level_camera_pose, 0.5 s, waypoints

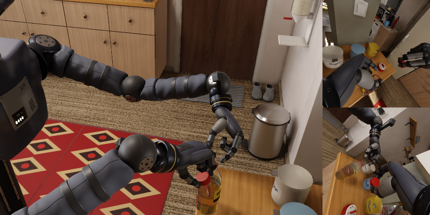R 97 568 522, 43 90 -2, 63 -28 72, 24, tips 15 26 124, 24 65 125, 6 67 125, -10 43 56, -22 42 50. L 149 599 629, -54 54 -65, -81 -14 56, 16, tips 15 -25 124, 15 -69 125, 6 -44 73, -10 -42 65, -22 -39 59. Camera 1714, 0 58 82, 100 0 0
R524642380543590498563472572024t500500500i500500500m500500500r500500500l500500500 L537650407446554435419486556016t500500500i500500500m500500500r500500500l500500500

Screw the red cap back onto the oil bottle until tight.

R524642380543590498563472572009t500511497i499494498m500494498 L539652412448545428417490554052t500527500i500474500m500500501r500502502
